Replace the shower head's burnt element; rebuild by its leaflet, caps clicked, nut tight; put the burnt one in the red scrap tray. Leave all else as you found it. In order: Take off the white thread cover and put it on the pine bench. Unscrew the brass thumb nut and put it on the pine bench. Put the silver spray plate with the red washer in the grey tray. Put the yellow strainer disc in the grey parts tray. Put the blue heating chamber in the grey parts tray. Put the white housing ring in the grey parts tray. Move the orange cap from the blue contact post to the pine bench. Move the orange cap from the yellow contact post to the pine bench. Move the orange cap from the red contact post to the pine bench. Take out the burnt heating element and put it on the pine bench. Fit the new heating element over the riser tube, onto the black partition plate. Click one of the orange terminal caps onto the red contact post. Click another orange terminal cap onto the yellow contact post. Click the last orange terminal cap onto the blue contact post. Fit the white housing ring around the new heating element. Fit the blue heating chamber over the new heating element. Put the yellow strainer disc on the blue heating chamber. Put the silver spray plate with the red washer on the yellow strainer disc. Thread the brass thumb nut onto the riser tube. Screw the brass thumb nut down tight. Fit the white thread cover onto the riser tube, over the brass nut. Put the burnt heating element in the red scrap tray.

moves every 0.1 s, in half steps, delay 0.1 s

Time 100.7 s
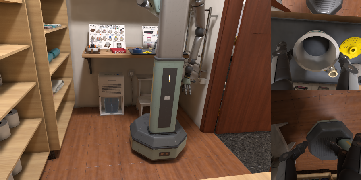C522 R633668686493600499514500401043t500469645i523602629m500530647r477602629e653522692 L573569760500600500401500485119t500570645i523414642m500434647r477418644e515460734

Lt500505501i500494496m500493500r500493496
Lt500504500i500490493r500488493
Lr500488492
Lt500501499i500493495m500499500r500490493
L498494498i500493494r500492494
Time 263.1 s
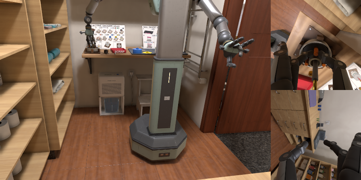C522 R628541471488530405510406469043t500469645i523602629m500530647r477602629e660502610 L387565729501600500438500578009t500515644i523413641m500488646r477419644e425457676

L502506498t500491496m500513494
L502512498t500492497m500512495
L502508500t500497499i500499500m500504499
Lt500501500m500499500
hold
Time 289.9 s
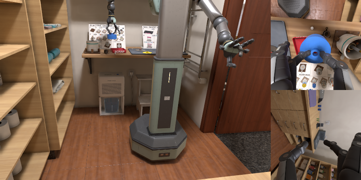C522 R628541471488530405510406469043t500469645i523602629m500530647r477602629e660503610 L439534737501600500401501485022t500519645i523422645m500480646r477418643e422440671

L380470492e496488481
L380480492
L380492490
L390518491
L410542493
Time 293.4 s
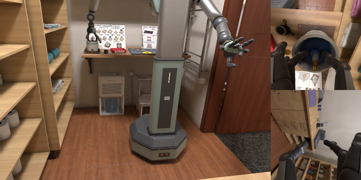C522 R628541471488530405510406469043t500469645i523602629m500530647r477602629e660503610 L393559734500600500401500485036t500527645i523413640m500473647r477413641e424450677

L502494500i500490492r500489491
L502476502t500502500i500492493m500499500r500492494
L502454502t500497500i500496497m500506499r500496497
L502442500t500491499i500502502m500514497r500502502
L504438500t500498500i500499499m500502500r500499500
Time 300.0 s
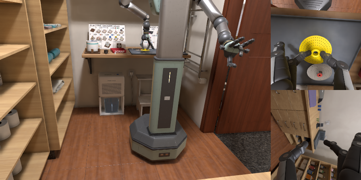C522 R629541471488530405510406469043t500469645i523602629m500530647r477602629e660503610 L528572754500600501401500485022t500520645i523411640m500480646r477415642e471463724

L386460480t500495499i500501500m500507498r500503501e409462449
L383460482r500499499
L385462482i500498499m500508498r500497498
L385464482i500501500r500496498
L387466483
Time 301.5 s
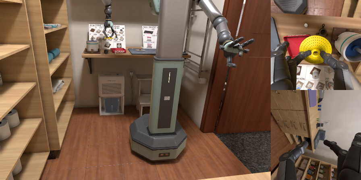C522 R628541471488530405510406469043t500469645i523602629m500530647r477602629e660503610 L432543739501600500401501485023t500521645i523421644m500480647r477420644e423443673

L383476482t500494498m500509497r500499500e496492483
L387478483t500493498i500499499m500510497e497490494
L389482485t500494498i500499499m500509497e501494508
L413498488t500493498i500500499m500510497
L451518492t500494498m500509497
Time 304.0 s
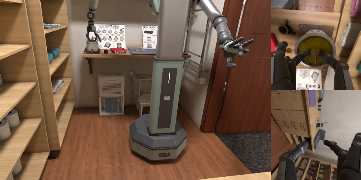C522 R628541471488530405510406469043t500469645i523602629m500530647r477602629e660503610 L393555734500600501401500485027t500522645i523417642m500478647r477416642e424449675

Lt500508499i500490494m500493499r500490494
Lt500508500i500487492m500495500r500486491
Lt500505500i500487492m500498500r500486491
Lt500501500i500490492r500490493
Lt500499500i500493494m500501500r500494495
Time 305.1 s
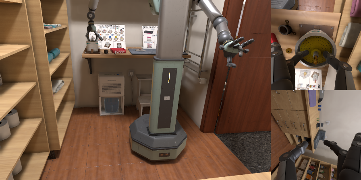C522 R628541471488530405510406469043t500469645i523602629m500530647r477602629e660503610 L393555734500600501401500485039t500529645i523402633m500473647r477397629e424448675

L502448500
L502436500
L512440503
L544456517498494500500e500478498
L581476534498490500500e503486508
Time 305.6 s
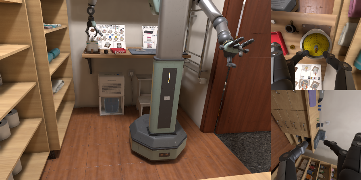C522 R628541471488530405510406469043t500469645i523602629m500530647r477602629e660503610 L394543734500600501401500485039t500529645i523402633m500473647r477397629e422444671

L605492547498488500500e506496521
L615504550498486500500e510498533
L619512550500486500500
L615516548500488500500
L615518546500488500500
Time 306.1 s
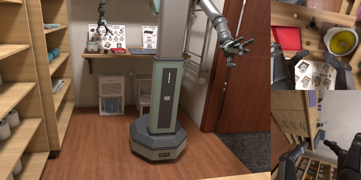C522 R629541471488530405510406469043t500469645i523602629m500530647r477602629e660503610 L421541746500600500403500474038t500529645i523402633m500473647r477397629e425442678

L615518548500486498500
L617520548500486498500e532510566
L617520548500486500500e542508569
L615520548500488500500e548510572
L615524548500488500500
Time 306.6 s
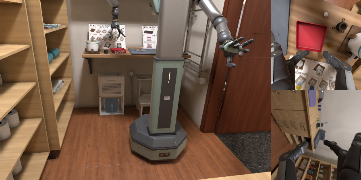C522 R628541471488530405510406469043t500469645i523602629m500530647r477602629e660503610 L453547759499600500408500462038t500529645i523402633m500473647r477397629e434445695

L613524548500486500500
L613526546500486500500
L613526548500488498500
L615528548502488498500
L613530546502486500500e589526561
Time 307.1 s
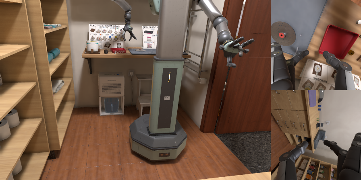C522 R629541471488530405510406469043t500469645i523602629m500530647r477602629e660502610 L484554772500600499413500451038t500529645i523402633m500473647r477397629e452452715

L613532546500486500500e600526556
L607534545500488500500e607532549
L598538540502488500500e602532536
L569542526502492500500e582534522
L535538514502496500500
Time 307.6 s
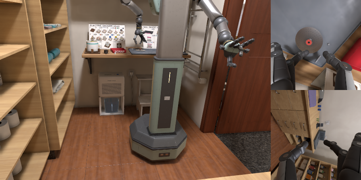C522 R629541471488530405510405469043t500469645i523602629m500530647r477602629e660503610 L514564784500600499420499440038t500529645i523402633m500473647r477397629e480460728

L511522505
hold
hold
hold
hold
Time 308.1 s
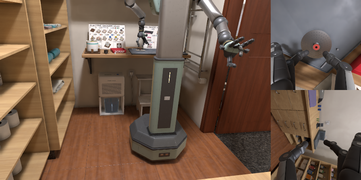C522 R629541471488530405510406469043t500469645i523602629m500530647r477602629e660502610 L519569786500600500421500438038t500529645i523402633m500473647r477397629e487464729

hold
L498500498
hold
hold
hold
L498512498
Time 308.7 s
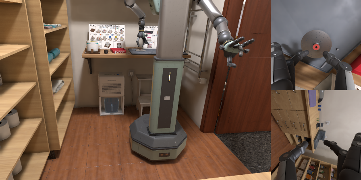C522 R629541471488530405510406469043t500469645i523602629m500530647r477602629e660503610 L519569786500600500421500438038t500529645i523402633m500473647r477397629e487464729

L496528498500498500500
L498534496
L498532496t500498500i500496496m500502500
L498530498t500495500m500505500
L498528498m500505500
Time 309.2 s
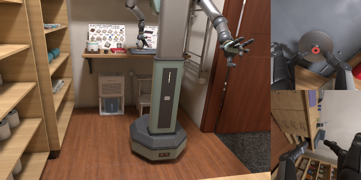C522 R629541471488530405510406469043t500469645i523602629m500530647r477602629e660502610 L519576785500600500422500438038t500529645i523402633m500473647r477397629e489469729

Lt500495500m500505500
L500504498t500495500m500505500
Lt500495500m500505500
Lt500495500m500505500
Lt500495500m500501500
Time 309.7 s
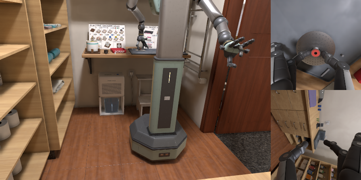C522 R629541471488530405510406469043t500469645i523602629m500530647r477602629e660502610 L519579786500600500422500438026t500523645i523402633m500479647r477397629e491471728

Lt500499500m500501500
Lt500496499i500496497m500508498r500501501
Lt500492497i500499499m500515495r500504503
Lt500489496i500503503m500520493r500507506
Li500507505
L496500498t500489496i500506505r500506505
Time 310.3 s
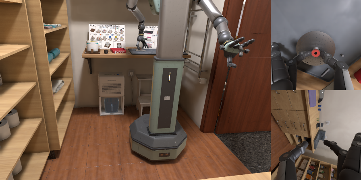C522 R629541471488530405510406469043t500469645i523602629m500530647r477602629e660503610 L519579786500600500422500438021t500520644i523401633m500481646r477401632e491471728

L491480495i500507505r500506505
L477458489i500507504r500507505
L444446477
L414446462i500506503e392456475
L395450453i500507504e386456462
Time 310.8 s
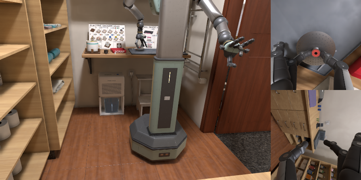C522 R629541472488530405510406469043t500469645i523602629m500530647r477602629e660503610 L513572783499600500422500438021t500520644i523412640m500482646r477411640e480466727

L391454451e395462453
L389456453i500507503e402464444
L391458453e412466443
L393460453
L389460453
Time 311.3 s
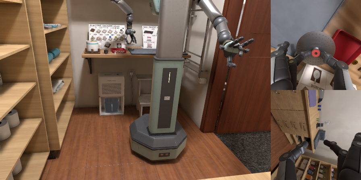C522 R628541471488530405510406469043t500469645i523602629m500530647r477602629e660503610 L483560771500600501422500438021t500520644i523421644m500482646r477414642e452455714

L393462455
L391462453
L391462455
L391464453e455474436
L393466453e463476437
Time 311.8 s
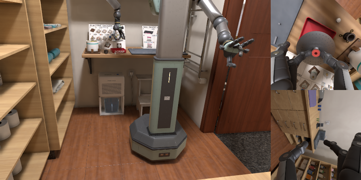C522 R628541471488530405510406469043t500469645i523602629m500530647r477602629e660503610 L452550758500600500422500438021t500520644i523422645m500482646r477414642e433449694

L393466453e469480438
L391468455
L389470453
L389468453
L389470453
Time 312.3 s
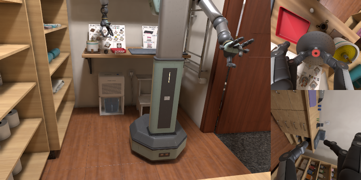C522 R628541471488530405510406469043t500469645i523602629m500530647r477602629e660503610 L418540744500600500422500438021t500520644i523422645m500482646r477414642e423443675

L391476455
L402486458
L435504474
L469522488
L490518497
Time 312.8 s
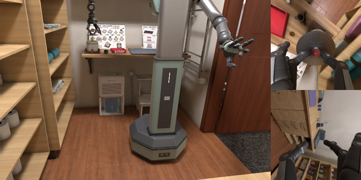C522 R628541471488530405510406469043t500469645i523602629m500530647r477602629e660503610 L394537734501600500422501438021t500520644i523422645m500482646r477414642e422444671

hold
hold
hold
hold
hold
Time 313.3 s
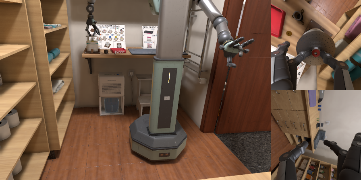C522 R629541471488530405510406469043t500469645i523602629m500530647r477602629e660503610 L392540734500600500422500438021t500520644i523422645m500482646r477413642e422444672

hold
L504498502
hold
L504498500
hold
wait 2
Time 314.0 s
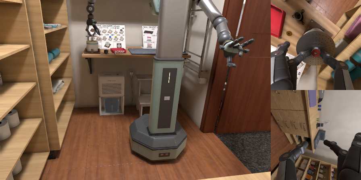C522 R628541471488530405510406469043t500469645i523602629m500530647r477602629e660503610 L393540734500600500422500438021t500520644i523422645m500482646r477413641e422444672

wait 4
L504504502
L506510503
L504518502
L504524500
L502522500
L502516500
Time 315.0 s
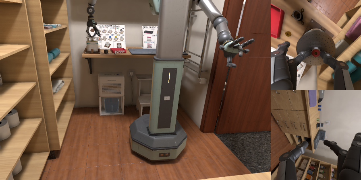C522 R628541471488530405510406469043t500469645i523602629m500530647r477602629e660503610 L393544734500600500422500438021t500520644i523422645m500482646r477413641e423446673

L502514498e502502502
L502516500t500492497m500513495r500499499e504502504
L504520500t500497499m500505499r500499500e501504508
L502522500t500501500m500499500
L502512500r500499499
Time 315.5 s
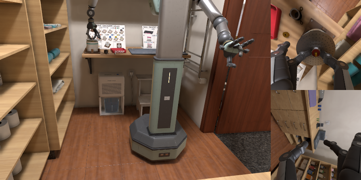C522 R628541471488530405510406469043t500469645i523602629m500530647r477602629e660503610 L393550734500600500422500438021t500520644i523422645m500481646r477414642e423447675

Lt500501500
Lt500501500m500499500r500501501
Lt500503500i500498499m500497500
Lt500508500i500491496m500493500r500494496
Lt500509500i500487493m500492500r500492494
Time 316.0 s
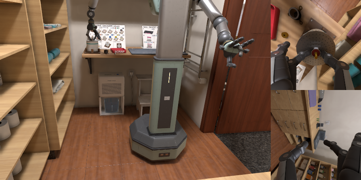C522 R628541471488530405510406469043t500469645i523602629m500530647r477602629e660503610 L393551734500600500422500438026t500522645i523422644m500479646r477413642e424448675

Lt500509500i500483490m500495500r500487490
Lt500504500i500485490m500497500
L502496500t500499500i500488491r500491493
L502478500t500498500
L502456502i500496497m500501500r500496497
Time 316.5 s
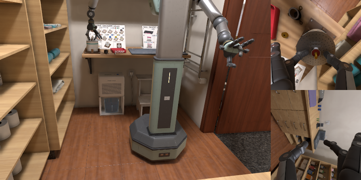C522 R628541471488530405510406469043t500469645i523602629m500530647r477602629e660503610 L393551734500600500422500438041t500531645i523402633m500472646r477403634e424448675

L507446505500492500500i500498498m500501500r500496496
L519450512500480500500i500499499
L547480530500456500500r500496497
L573514547498434500500
L584538554498424500500
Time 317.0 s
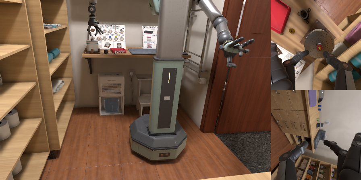C522 R628541471488530405510406469043t500469645i523602629m500530647r477602629e660503610 L398541737500600501434501425039t500529645i523398629m500473646r477399630e423445673

L584554556500422500500
L578562552500422500500e522530549
L575568547500422500500e526536553
L565574542500424500500e531544548
L556576535500430500500
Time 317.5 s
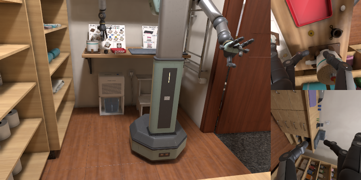C522 R628541471488530405510406469043t500469645i523602629m500530647r477602629e660503610 L419556752500600499501499400038t500529645i523398629m500473646r477397629e429453687

L534564520502452500500
L513546506502474500500
L504522500
L502506498
hold
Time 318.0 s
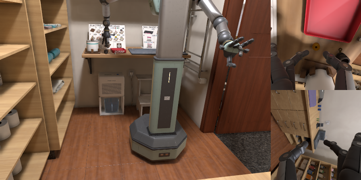C522 R628541471488530405510406469043t500469645i523602629m500530647r477602629e660503610 L427571757500600500539500408038t500529645i523398629m500473646r477397629e435462694

hold
L504512500
L504526500500500502500
L504532500
L502532498t500499500m500501500
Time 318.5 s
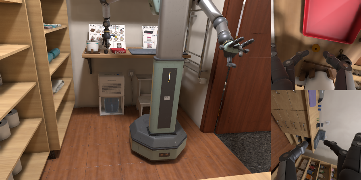C522 R628541471488530405510406469043t500469645i523602629m500530647r477602629e660503610 L428574757500600500539500408038t500529645i523398629m500473646r477397629e436464694

L504530498t500495500m500505500
L504524498
L502514498m500505500
Lt500495500m500505500
Lm500504500
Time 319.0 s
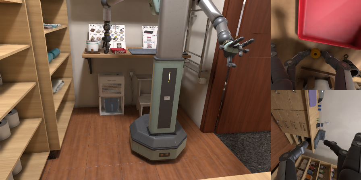C522 R628541471488530405510406469043t500469645i523602629m500530647r477602629e660503610 L428582756500600500539500408030t500525645i523398629m500478646r477397629e438468696

Lt500496500m500505500
Lt500499500m500501500
Lt500496499i500501501m500507498r500502502
Lt500492497i500505504m500513495r500506505
Lt500490497i500506505m500517494
Li500506505m500515494r500506505
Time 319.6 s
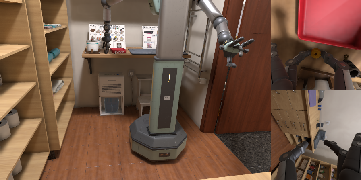C522 R628541471488530405510406469043t500469645i523602629m500530647r477602629e660503610 L428582756500600500539500408024t500522645i523400631m500481646r477400632e438468696

Lt500490497i500506505m500516495r500506505
L502494500500498500500i500507505r500506505
L500472500500494500500i500507505r500507505
L494444497500488500500i500507504
L479414487500474500500i500507504e467452470
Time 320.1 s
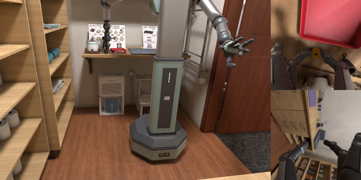C522 R628541471488530405510406469043t500469645i523602629m500530647r477602629e660503610 L427576756500600500544500410023t500522645i523410639m500481646r477410639e436465694

L463396475500460500500i500507504r500503502e460444451
L446398461500454500500i500507504r500504502e460452445
L433404454500450500500i500507504e465458441
L425412451500450500500
L422422446498452500500m500515494r500504502
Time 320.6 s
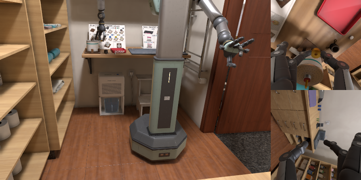C522 R628541471488530405510406469043t500469645i523602629m500530647r477602629e660502610 L413552747500600501575501433023t500522645i523419644m500481646r477415642e427454682

L420432446498454500500
L422444448498456500500i500501500r500504502
L444478463500468500500
L470510480500484502500i500501500r500503501
L491514493
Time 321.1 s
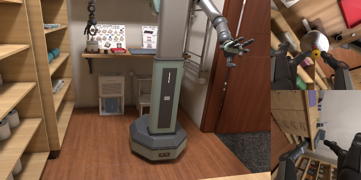C522 R628541471488530405510406469043t500469645i523602629m500530647r477602629e660503610 L394540735500600500594500465023t500522645i523422645m500481646r477419644e422449671

L500504500r500503501
hold
hold
L502498500
hold
